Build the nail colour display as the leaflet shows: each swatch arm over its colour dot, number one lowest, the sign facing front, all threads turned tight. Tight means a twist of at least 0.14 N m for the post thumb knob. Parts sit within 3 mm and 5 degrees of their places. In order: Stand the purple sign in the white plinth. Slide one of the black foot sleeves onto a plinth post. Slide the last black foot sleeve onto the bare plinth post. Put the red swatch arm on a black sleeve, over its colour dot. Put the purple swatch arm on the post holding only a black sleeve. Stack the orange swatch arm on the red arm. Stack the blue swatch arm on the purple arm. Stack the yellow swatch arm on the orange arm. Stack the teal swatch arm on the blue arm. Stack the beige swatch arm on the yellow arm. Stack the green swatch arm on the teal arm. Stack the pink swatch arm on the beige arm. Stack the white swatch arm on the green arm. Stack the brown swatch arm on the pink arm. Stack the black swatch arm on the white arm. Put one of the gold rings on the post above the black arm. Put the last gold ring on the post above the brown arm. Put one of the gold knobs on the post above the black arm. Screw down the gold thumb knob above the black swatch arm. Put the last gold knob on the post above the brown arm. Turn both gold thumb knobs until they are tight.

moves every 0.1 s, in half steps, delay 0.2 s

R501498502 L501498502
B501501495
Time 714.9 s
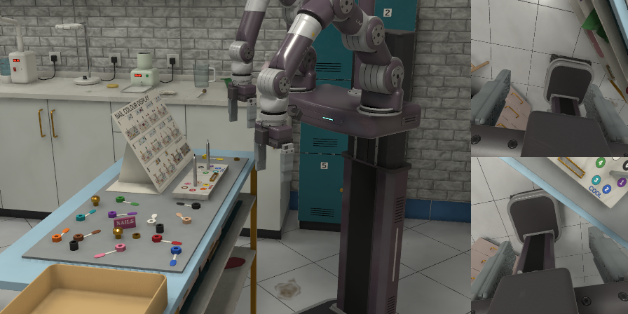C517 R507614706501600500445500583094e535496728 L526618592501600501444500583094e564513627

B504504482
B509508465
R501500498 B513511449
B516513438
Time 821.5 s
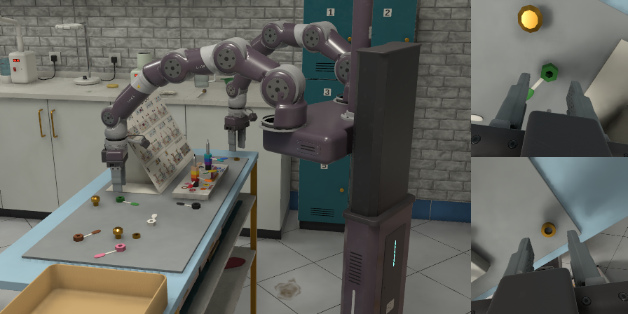C517 R502657774500600500561500579045e538546747 L410657673500600500499500600046e463558655

L502542499
L502536499
L500522500
L502510501500500500497
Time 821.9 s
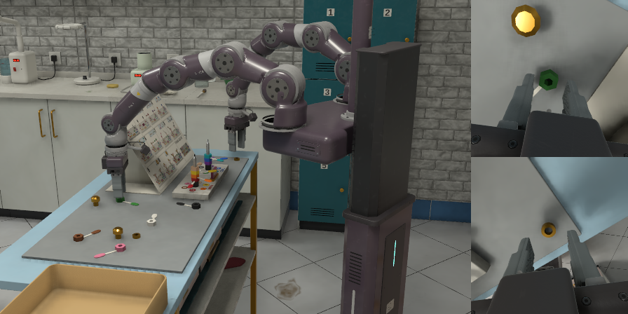C517 R502657774500600500561500579045e538546747 L410665673500600500499500600038e462565655

L502502499
hold
hold
L502498501499500502483
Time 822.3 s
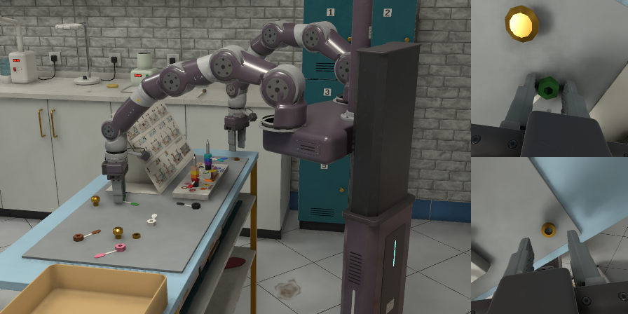C517 R502657774500600500561500579045e538546747 L410667673501600500499500600035e462567655

hold
hold
hold
L502498499500500500494
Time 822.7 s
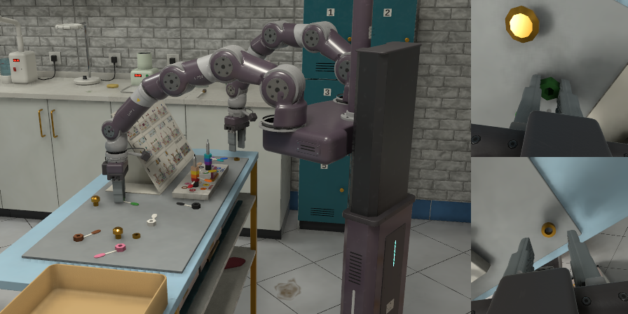C517 R502657774500600500561500579045e538546747 L410667673500600500499500600023e462566655

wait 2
L504494499
L509474498502502501500
L518450497502504501500
L545430490500514500500
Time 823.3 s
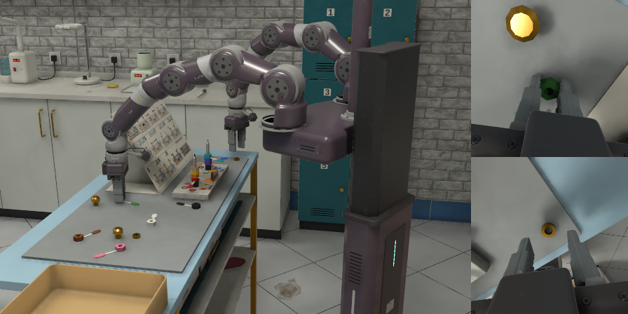C517 R502657774500600500561500579045e538546747 L410666673500600500500500600023e462564655

L573424486498522499500
L593422484499528498500
L599422482499530498500
L601424482499532498500
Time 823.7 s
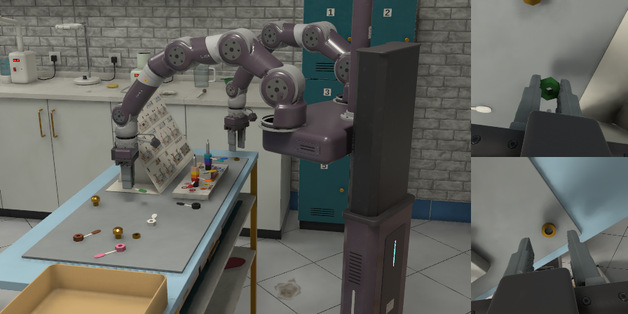C517 R502657774500600500561500579045e538546747 L423651670498600500514500599023e470543654

L602426487499532496500
L603430504499536496500
L601436526499540498500
L592450555499544498500
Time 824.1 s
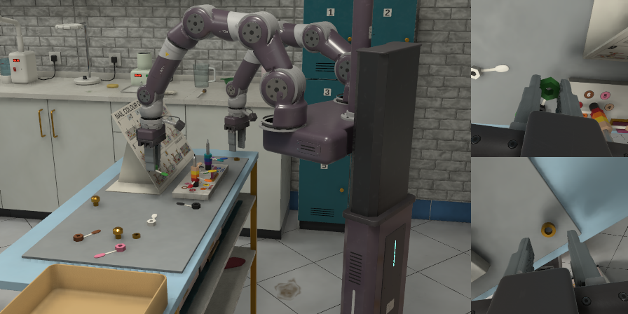C517 R502657774500600500561500579045e538546747 L443636669499600501537500593023e484523651

L582464583499546498500
L566482601499544498500
L552492612501540498500
L546496616503540497500
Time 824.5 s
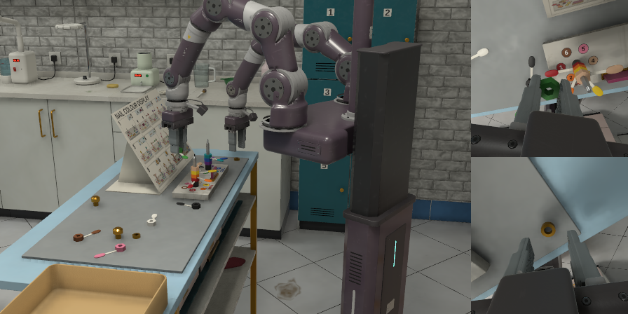C517 R503657774500600500561500579045e538546747 L460628684499600499564501577023e496516658

L546498616502540499500
L546498616502540499500
L546498616502538499500
L542498611502536499500
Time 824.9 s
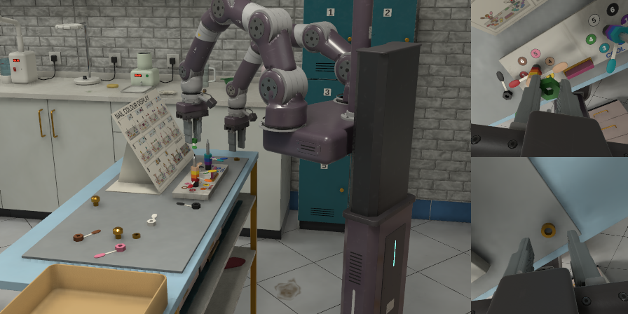C517 R502657774500600500561500579045e538546747 L469628708500600499583501556023e500520671

L538502603502534501500
L529510576502526501500
L520518546502516501500
L508514521502508499500
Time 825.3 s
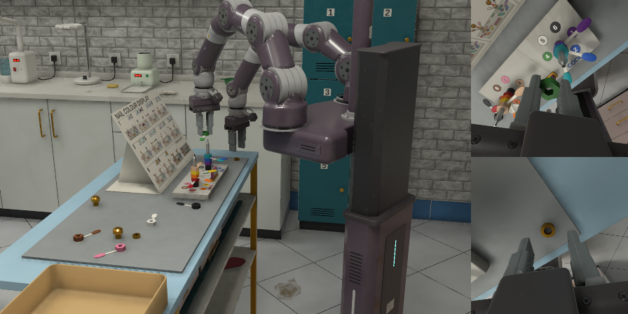C517 R503657775500600500561500579045e538546747 L476629729500600499594501535023e504527683

hold
L501498498
hold
L502500499
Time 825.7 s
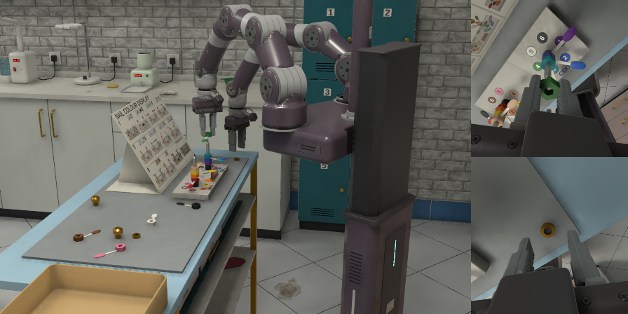C517 R503657774500600500561500579045e538546747 L477631731500600500595500532023e504529685

L498508499500502500500
L496518499
L497522497
L501522496
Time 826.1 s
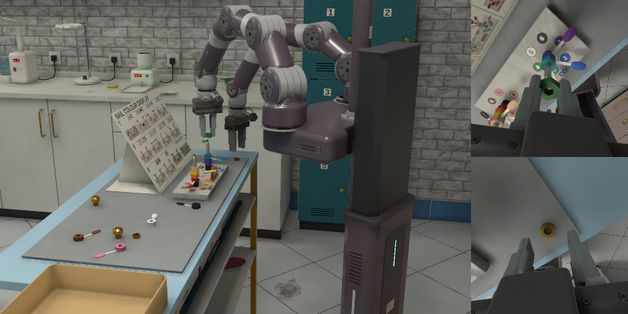C517 R503657774500600500561500579045e538546747 L477633732501600500595499531023e503530685

L502522499
L502526499
L501538498
L501548498
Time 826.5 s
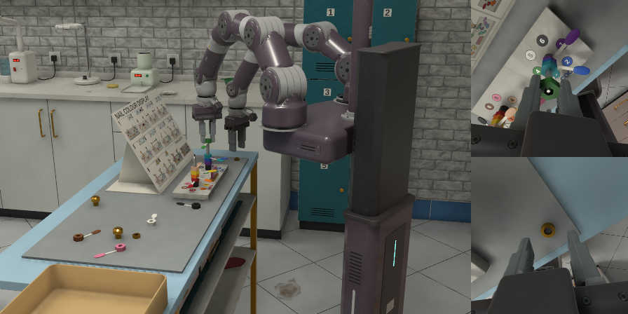C517 R503657774500600500561500579045e538546747 L476638731500600500595500531023e502534687

L501542498
L502528499
L503514497
hold
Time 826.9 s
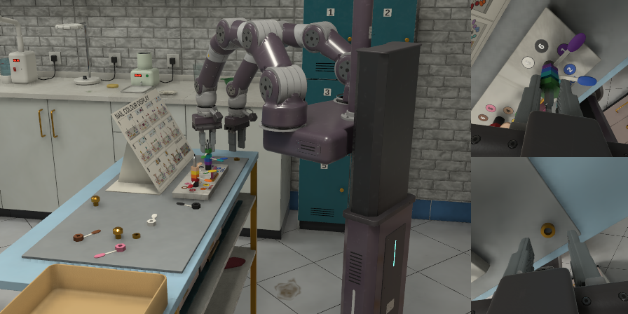C517 R502657775500600500561500579045e538546747 L476647731501600500595499531023e501540689

hold
hold
L501500498500500500513
hold
hold
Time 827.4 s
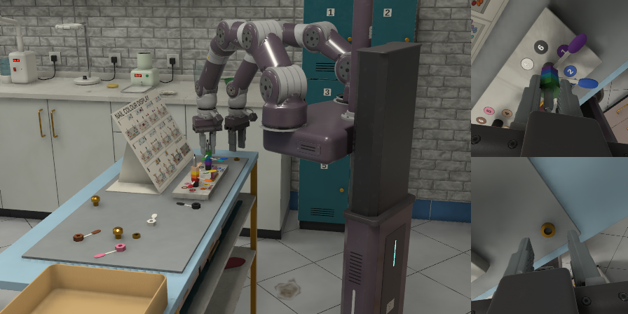C517 R503657774500600500561500579045e538546747 L477648731500600500595500531023e501540689

hold
L502484499
L502460499
L501434490
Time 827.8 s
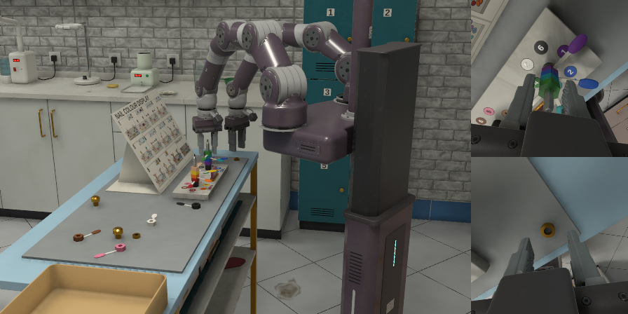C517 R503657774500600500561500579045e538546747 L477648731500600500595500531036e501539689

L499412475500496500500
L500424446500486500503
L498458410500476500500
L496488382498472499500
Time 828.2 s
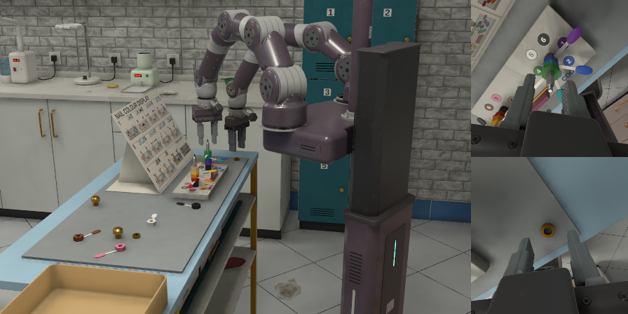C517 R503657775500600500561500579045e538546747 L476633728500600501594500533036e503527682

L496498374498470499500
L496500374498468499504
Re499502502 L496500375498468499500e499476433
L498500374498470499500
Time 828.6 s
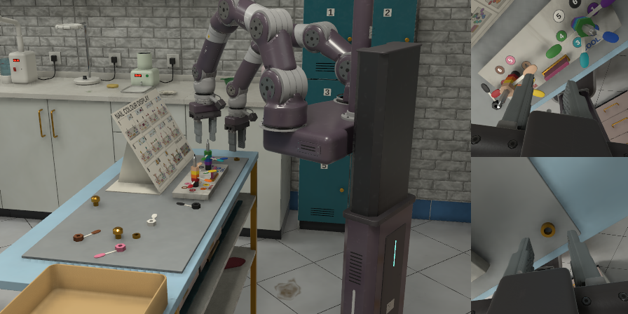C517 R503657774500600500561500579045e538546747 L476630705500600501586500552043e503517668

L499500372498468499500
L494500373498468501503
L488504373498468501500
L481508377496468499500
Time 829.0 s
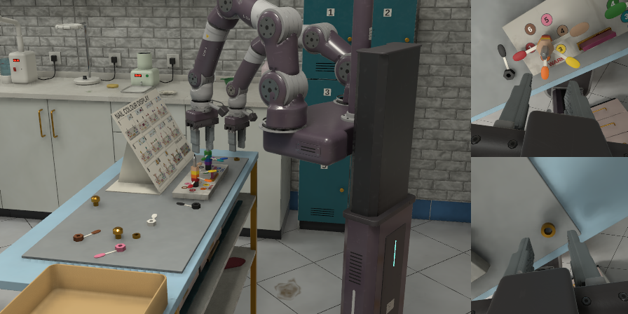C517 R503657774500600500561500579045e538546747 L475631679500600501572499570046e503513654

L472512379496468499500
L462518382498468501500
L451522385498468501500
L442526393496470501503
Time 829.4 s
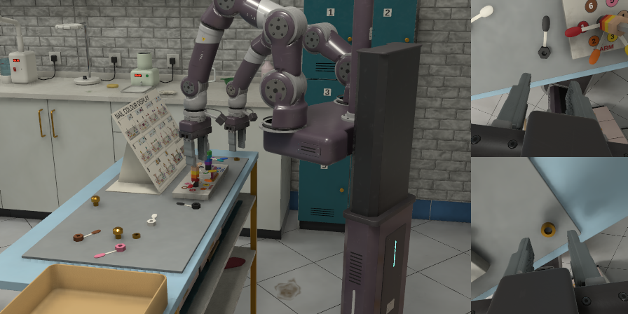C517 R502657774500600500561500579045e538546747 L470633655500600501554499584046e499513641

L437528396496470501500
L432530398498470501500
L432532400498468501500
L432532400498470501500
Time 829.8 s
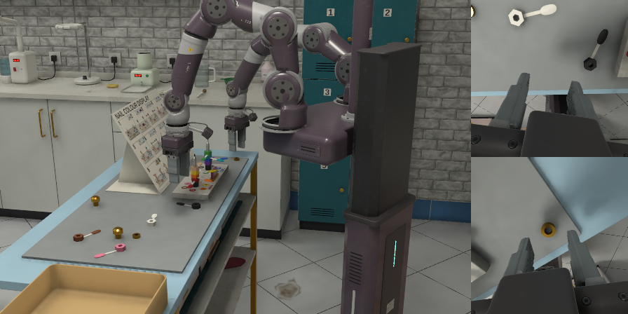C517 R502657774500600500561500579045e538546747 L458638633500600501534499594049e488519630

L432530400498470501500
L432530400497470503500
L434530401497470503500
L435532403498470501500
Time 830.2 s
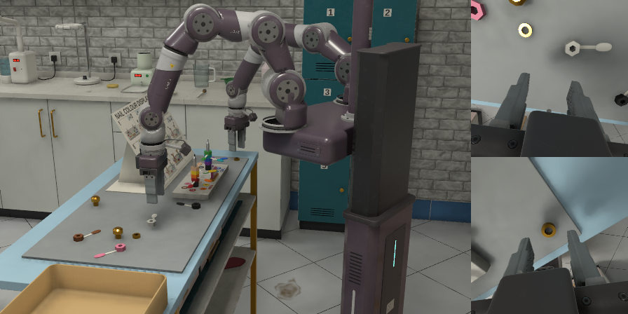C517 R502657774500600500561500579045e538546747 L444645613501600502513498599049e478529618

L438532408498472501500
L452534425498478501500
L469534451497486503500
L485526475497492503500
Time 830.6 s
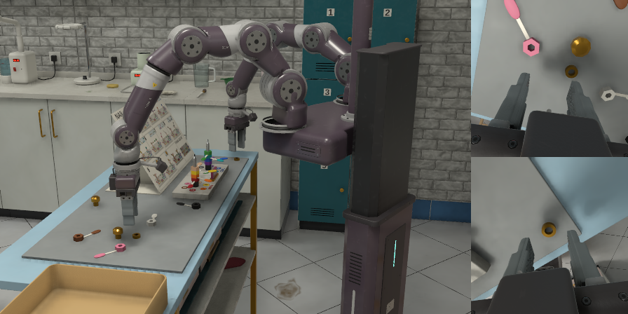C517 R502657774500600500561500579045e538546747 L430652594501600501493499600049e471542607

L497512491
hold
hold
hold
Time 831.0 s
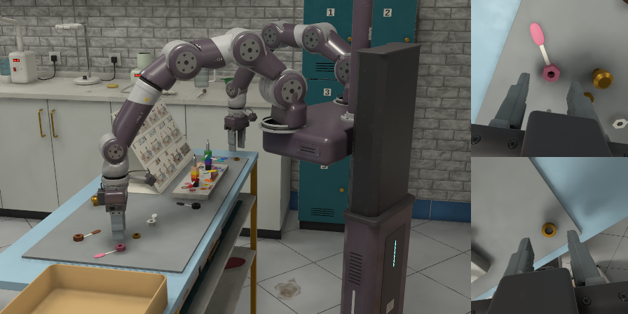C517 R502657774500600500561500579045e538546747 L427657589500600500488500599049e470546605

L499518502500502500488
L499538504500504500487
L499544504
L499538502
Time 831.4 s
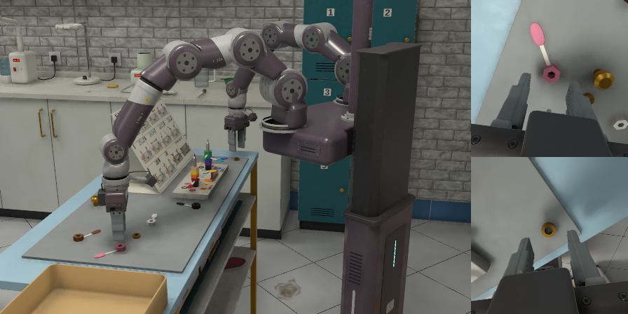C517 R502657774500600500561500579045e538546747 L427660589500600500488500599036e468549605

L504524501
L504512501
hold
hold
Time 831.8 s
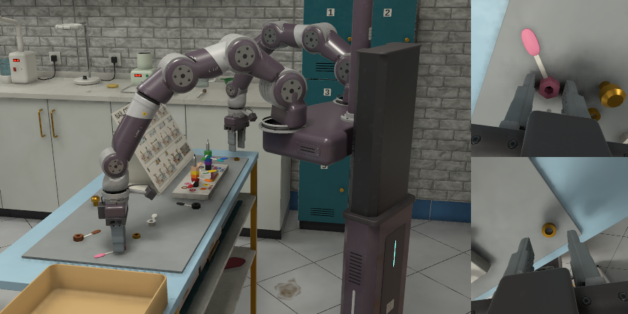C517 R502657774500600500561500579045e538546747 L427667589500600500489500599036e467554605

hold
L502498499500500500482
hold
hold
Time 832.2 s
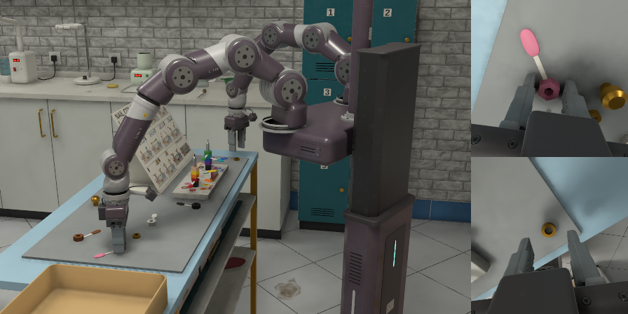C517 R502657774500600500561500579045e538546747 L427667590500600500489500599025e467555605

hold
hold
L504498501500500500495
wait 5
L503498503
hold
hold
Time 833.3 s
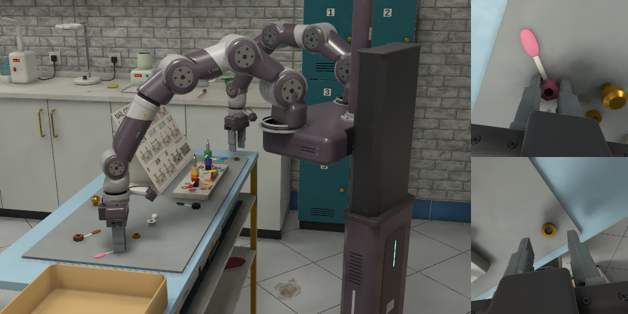C517 R502657774500600500561500579045e538546747 L427667590500600500489500599023e467554605

hold
L505476506500502500500
L509456517500506500500
L522448546500518500500
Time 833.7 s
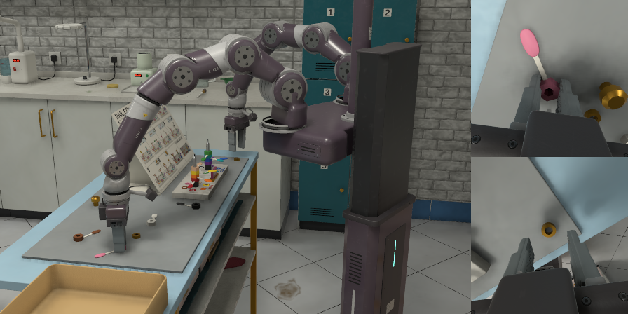C517 R502657774500600500561500579045e538546747 L427666590500600500490500599023e467553605

L534454573500530500500
L541458594500536500500
L544462603501540498500
L545466606501540498500
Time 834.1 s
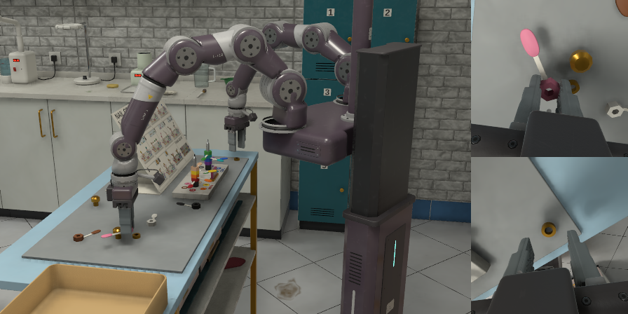C517 R502657774500600500561500579045e538546747 L433657604499600499508501600023e471541614

L548466604501540498500
L548464604502542499500
L547464606502542499500
L547464606502540499500
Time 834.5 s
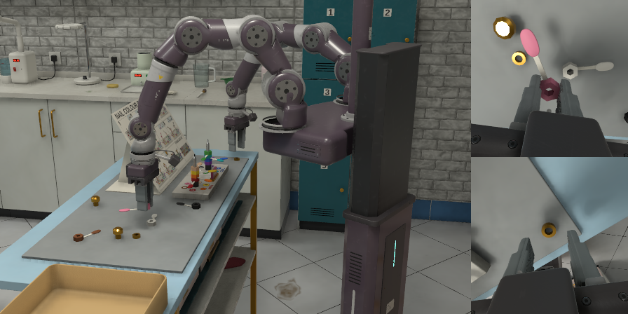C517 R502657774500600500561500579045e538546747 L442649625499600499537501593023e476531628

L545464606501540498500
L545464606501542498500
L547466606502542499500
L547466606502542499500
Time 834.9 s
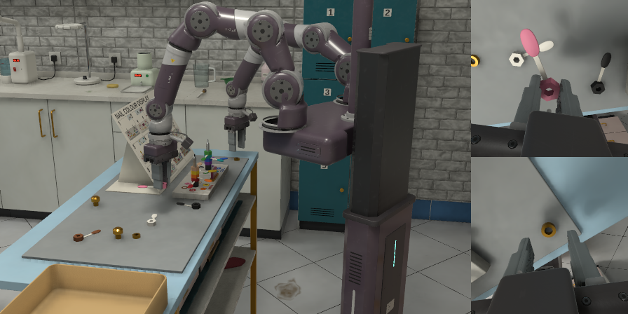C517 R502657774500600500561500579045e538546747 L451642647499600498562502578023e484523641

L547464606502540499500
L547464606502540499500
L545464606502542499500
L543468599501540498500
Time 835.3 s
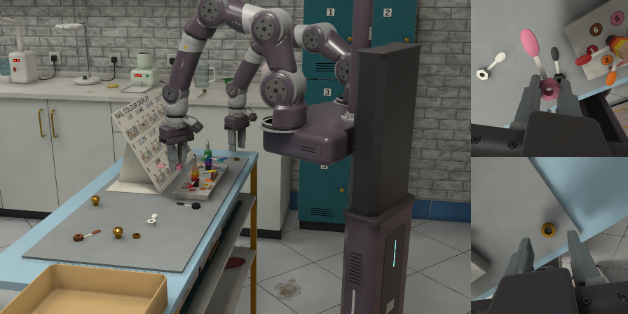C517 R502657774500600500561500579045e538546747 L460635669499600499582502557023e493518653

L540474589501534498500
L530490567502526499500
L518504543502518499500
L509506519
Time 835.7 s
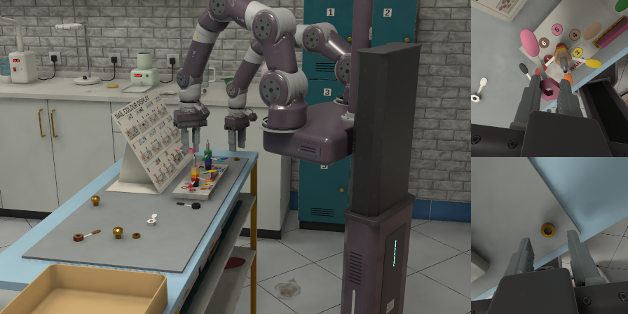C517 R503657774500600500561500579045e538546747 L467631687499600499594501535023e499516661

hold
hold
hold
hold
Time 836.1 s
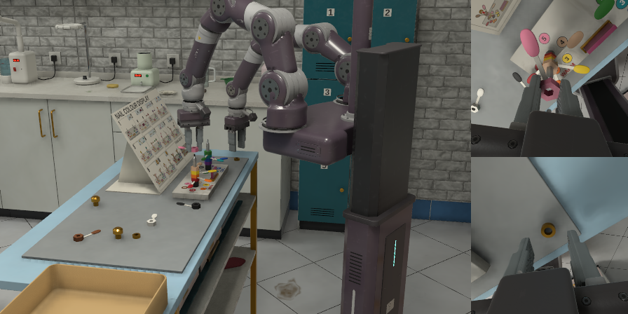C517 R502657774500600500561500579045e538546747 L468632690500600500595500532023e499517663

hold
L501498498
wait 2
L501500498
hold
Le491496508
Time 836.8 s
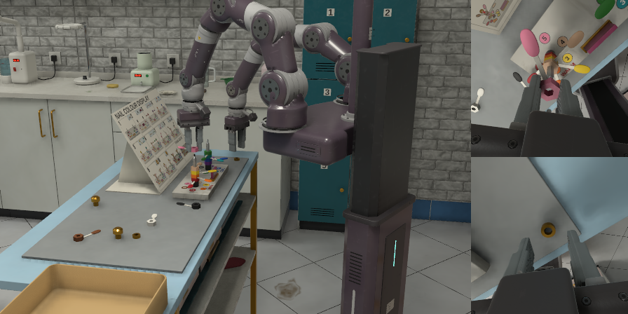C517 R503657774500600500561500579045e538546747 L468632690500600500595500532023e499517662

L502508499
L504518501500502500500
L504526499
L502524499
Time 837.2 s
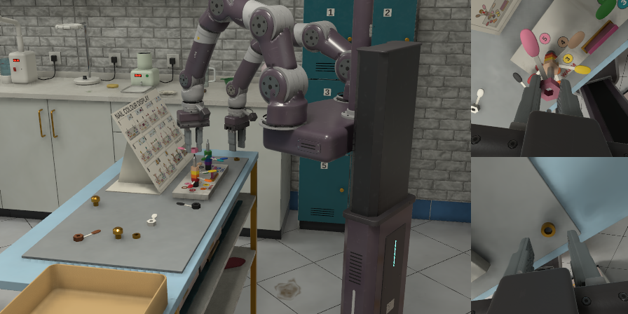C517 R503657774500600500561500579045e538546747 L468634690500600499595500531023e497518664

L502530499502500501500
L501534498
L502534499
L502528499
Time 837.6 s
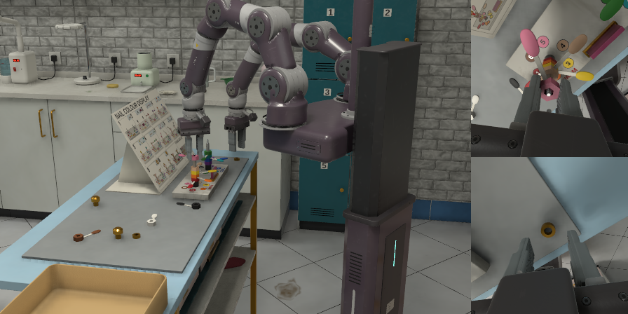C517 R503657774500600500561500579045e538546747 L468641690500600500595500531023e495522666

L502516499
hold
hold
hold
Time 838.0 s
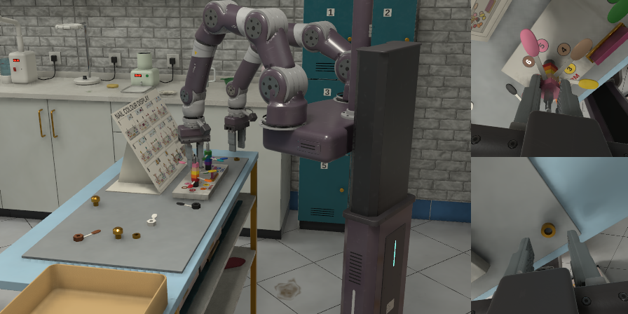C517 R502657774500600500561500579045e538546747 L468645690500600500595500531023e493525668

L501498496500500500513
hold
hold
hold
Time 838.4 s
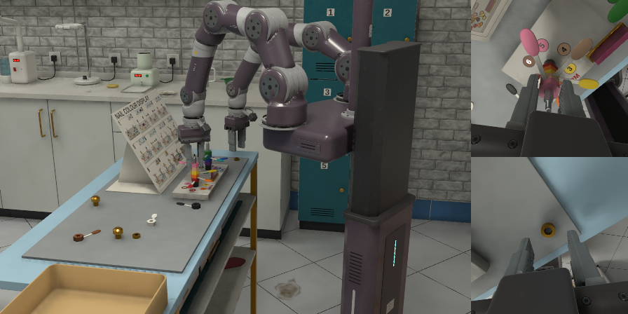C517 R502657774500600500561500579045e538546747 L468645689500600500595500531036e493525667

L502494501
L502474501
L499452496
L492444472500498500503
L485452447500494500506
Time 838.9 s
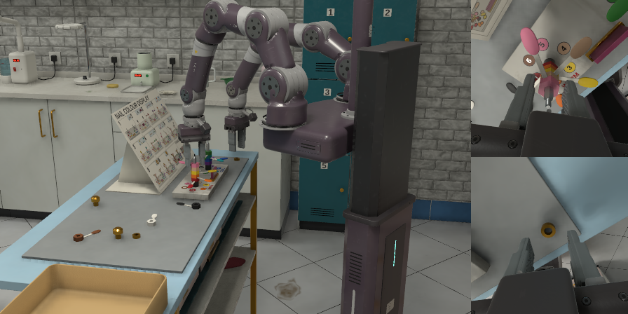C517 R502657774500600500561500579045e538546747 L468641690500600500595500531036e495521666

L472484420500492500500
L463518401498490499504
L460536392498490499500
L458540391498490499500
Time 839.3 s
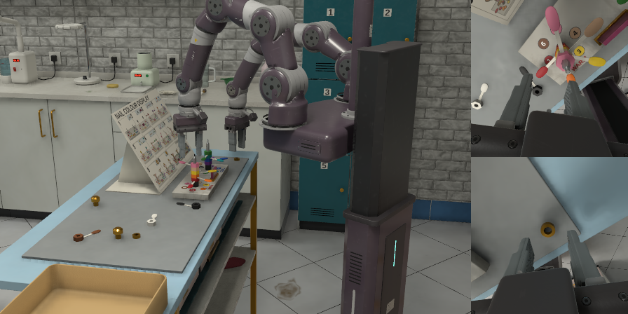C517 R503657774500600500561500579045e538546747 L464635678500600501594500535046e493517656

L457538393498490499500
L455538392498490501500
L453538394498490501500
L452540396499490502500
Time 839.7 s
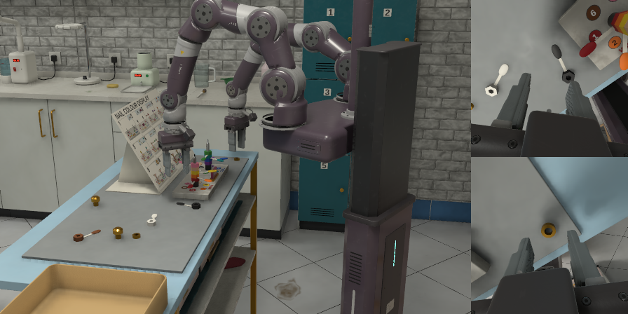C517 R502657774500600500561500579045e538546747 L455643656501600501591499542046e483523644

L452540402499490502500
L456540410498490501500
L470538434497492503500
L484534462
